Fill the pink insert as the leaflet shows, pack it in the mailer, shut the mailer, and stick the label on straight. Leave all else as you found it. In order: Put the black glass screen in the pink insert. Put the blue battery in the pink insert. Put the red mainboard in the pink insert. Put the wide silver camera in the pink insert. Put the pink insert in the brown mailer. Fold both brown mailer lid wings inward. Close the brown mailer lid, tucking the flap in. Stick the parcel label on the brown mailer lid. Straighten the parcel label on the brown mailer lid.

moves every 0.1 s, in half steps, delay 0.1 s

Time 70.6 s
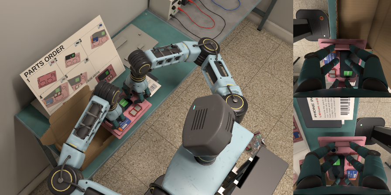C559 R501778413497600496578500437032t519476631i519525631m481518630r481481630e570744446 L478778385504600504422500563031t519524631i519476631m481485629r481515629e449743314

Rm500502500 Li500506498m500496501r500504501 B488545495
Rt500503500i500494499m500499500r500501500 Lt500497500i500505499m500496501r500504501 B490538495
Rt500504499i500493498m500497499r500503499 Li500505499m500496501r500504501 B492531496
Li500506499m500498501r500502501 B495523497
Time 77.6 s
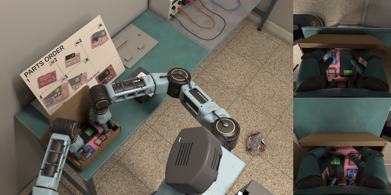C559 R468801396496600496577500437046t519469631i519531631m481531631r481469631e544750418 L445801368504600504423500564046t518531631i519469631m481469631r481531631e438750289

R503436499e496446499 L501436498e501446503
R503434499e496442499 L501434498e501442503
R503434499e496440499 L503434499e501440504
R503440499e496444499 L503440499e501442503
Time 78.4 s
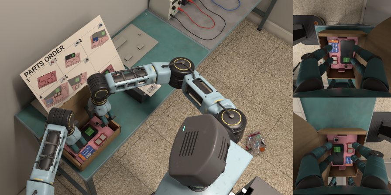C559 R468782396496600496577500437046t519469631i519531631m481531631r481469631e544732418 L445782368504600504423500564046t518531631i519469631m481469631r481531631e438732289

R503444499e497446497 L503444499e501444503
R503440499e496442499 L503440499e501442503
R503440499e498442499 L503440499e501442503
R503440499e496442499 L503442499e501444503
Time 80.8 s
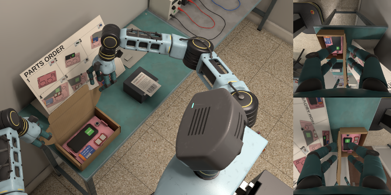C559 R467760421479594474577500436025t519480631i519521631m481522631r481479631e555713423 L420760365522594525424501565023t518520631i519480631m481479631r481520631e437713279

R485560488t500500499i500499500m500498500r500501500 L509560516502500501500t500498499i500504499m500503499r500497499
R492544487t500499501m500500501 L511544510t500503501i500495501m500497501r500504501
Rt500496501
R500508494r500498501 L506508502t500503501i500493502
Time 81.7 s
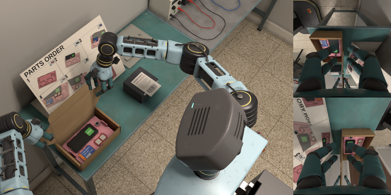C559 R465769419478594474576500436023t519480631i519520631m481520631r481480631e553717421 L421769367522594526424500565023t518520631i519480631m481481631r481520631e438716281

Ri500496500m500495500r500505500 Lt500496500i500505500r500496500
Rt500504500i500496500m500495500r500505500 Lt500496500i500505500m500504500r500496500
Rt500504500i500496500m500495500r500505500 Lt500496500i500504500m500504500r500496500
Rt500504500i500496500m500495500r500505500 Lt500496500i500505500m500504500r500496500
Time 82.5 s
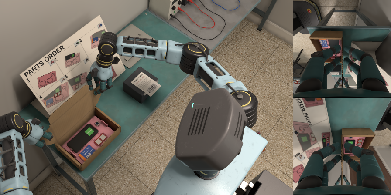C559 R465769419478594474576500435004t519490631i519511631m481509631r481491631e553716421 L421769367522594526424500565003t518510631i519490631m481490631r481511631e438716281

Rt500504500i500496500m500500499r500500499 Lt500495500i500505500m500504500r500496500
Rt500499500i500495500m500500499r500500499 Lt500501500i500499500m500502500r500496500
Rt500504498i500494497m500491496r500509496 Lt500496498i500507497m500505498r500495498
Rt500511494i500483490m500479489r500521489 Lt500488494i500519490m500517491r500484491
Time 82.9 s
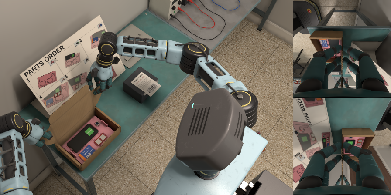C559 R465768419478594474576500435000t519491631i519508632m481509631r481491631e553716421 L421768367522594526424500565001t518508632i519491632m481491631r481508631e438716281

Rt500519490i500474483m500470482r500531482 Lt500481489i500529482m500527483r500474483
Rt500519489i500473482m500469480r500531480 Lt500480488i500531479m500529481r500472481
R506498496500512500500 L506498496500488500500t500481489i500530480r500473482
R510498491500532500500e520496509 L511498491500468500500e494494475
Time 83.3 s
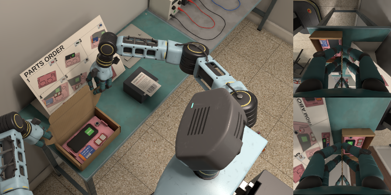C559 R465769419478594474576500435000t519493630i519506630m481506631r481494631e554717421 L421769367522594526423500564000t518506630i519493631m481493630r481506630e438716281

R514498484500556500500i500473482 L518498489500444500500e493498458
R518498479500572500500 L524498487500428500500
R517498474500582500500 L527498488500418500500
R514498473500586500500 L530498491500414500500
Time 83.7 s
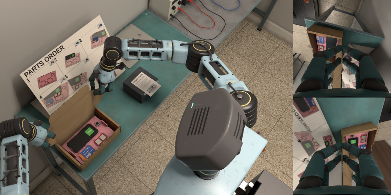C559 R467769417471594482555500416000t519493630i519506630m481506631r481494631e558716423 L423769366513594531408500540000t518506630i519494631m481493630r481506630e437716276

R510498472500588500500 L532498494500412500500
R506500470498590499500 L530498498501410498500
R504500470498590499500 L531498502503410499500
R500500468500590500500 L530498506502410501500
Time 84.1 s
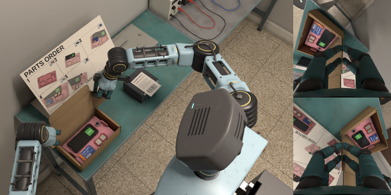C559 R468769413466594499503500400000t519493630i519506630m481506631r481494631e563717424 L427769365495594533401500487000t518506630i519494631m481493630r481506630e437717270

R498498470500588500500 L529498508502412501500
R493498470499588502500 L528498512500412500500
R491500471499586502500 L527500514502414501500
R491500471501584504500 L527500514504416501500e510510552
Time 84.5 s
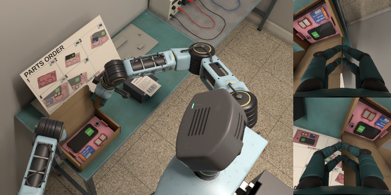C559 R467769409469594515457500410000t519493630i519506630m481506631r481494631e558719422 L431769367480594528418500443000t518506630i519494631m481493630r481506630e438718275

R500506470507568511500 L528504505510432508500e508512532
R515512469516544522500 L533512490521456520500e505514498
R531520466525522532500 L538518477528478531500
R537526466531508538500 L540524469532492536500
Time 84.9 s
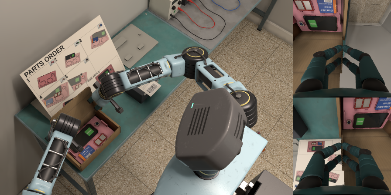C559 R468770405467589531432500427000t519493630i519506630m481506631r481494631e556722420 L436770366464589528439500421000t518506630i519494631m481493630r481506630e439721276

R539530467533502539500 L539530467533498539500
R538534469533500539500e540530499 L538534469535500540500
R536538470533500539500 L536538470535500540500
R533542471533500541500 L533540471535500540500
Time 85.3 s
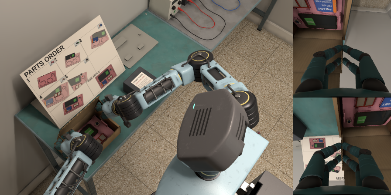C559 R474774400449573546432499427000t519493630i519506630m481507631r481494631e563727420 L441774362446573542439502421000t518506630i519494631m481493630r481506630e440726269

R530546474534500541500 L530544474535500540500
R529548476534500541500 L527546476534500541500
R526548479533500539500 L524548479533500541500
R524548481532500536500 L524548481531500538500
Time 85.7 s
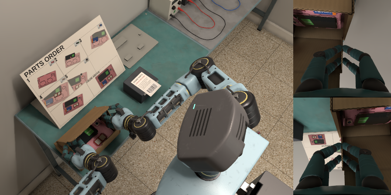C559 R478780397436550558432497427000t519493630i519506630m481507631r481494631e566735417 L445780358433551554439503421000t518506630i519494631m481493630r481506630e445734265

R520540486526498530500 L520540484525500532500
R514528490 L514526490516500520500
R508514494509500510500
R505506498503500503500
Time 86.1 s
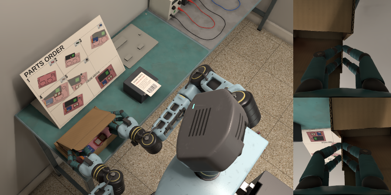C559 R480785395429535562433496426000t518493630i519506630m481506631r481494631e567739413 L447785357427535559438504422000t518506630i519494631m481493630r481506630e448739265

hold
R503500499
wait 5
Rt500509496i500485493m500483492r500516492
Rt500501500i500501500m500499500r500499500
Rt500498500i500502500m500502500r500498500
Rt500496500i500504500m500504500r500496500
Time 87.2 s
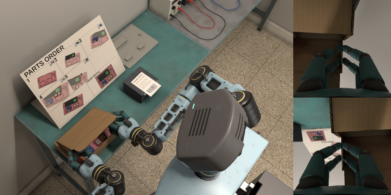C559 R480785395429534562433496426000t518492630i519507631m481508632r481492631e567740413 L447785357427534559438504422000t518506630i519494631m481493630r481506630e448739265

Rt500489500i500511500m500512499r500489499
Rt500487500i500511500m500513499r500486499
Rt500488500m500509500r500490500
Rt500497500i500505500r500496500
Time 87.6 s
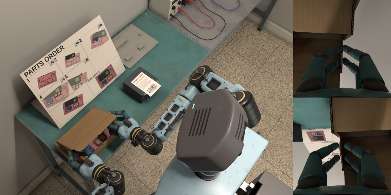C559 R480785395429534562433496426020t518480631i519517631m481518631r481482631e567740413 L447785357427535559438504422000t518506630i519494631m481493630r481506630e448739265

R511494491
R527486476e504500501
R541472459507494492500e505496504
R546456446519484477500e499486510
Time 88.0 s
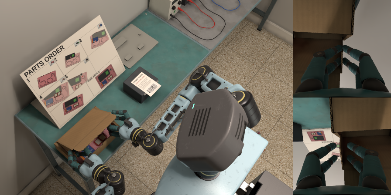C559 R482784393429534562433496426024t518479631i519520631m481520631r481480631e568740413 L447785357427535559438504422000t518506630i519494631m481493630r481506630e448739265

R540444440533472460500e488476515
R532434439543462447500e475468517
R523432440548456440500e463464517
R518432441551454437500e451462513
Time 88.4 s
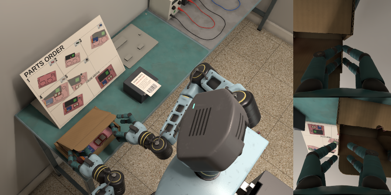C559 R488776384428539557447522418024t518480630i519520631m481520631r481480631e565735416 L447785357427534559438504422000t518506630i519494631m481493630r481506630e448739265

R506438445551454437500e439460506
R490448448552452435500e425458497
R472458452552452435500
R458466456552452435500
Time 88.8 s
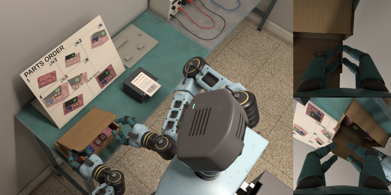C559 R488767375430549551482557420024t518480630i519520631m481520631r481480631e555729416 L447785357427534559438504422000t518506630i519494631m481493630r481506630e448739265

R451472458552454435500 Lt500482490m500529481r500474483
R448474459550454435500
R447480465546456440500
R443492474539462448500
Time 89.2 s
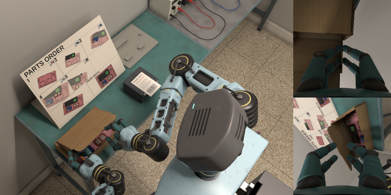C559 R480763369436559550525576440024t518480630i519520631m481520631r481480631e541722412 L447785357427535559438504422000t518506630i519494631m481493630r481506630e448739265

R443506487529472464500
R447522501516482478500
R459524509
R478518509
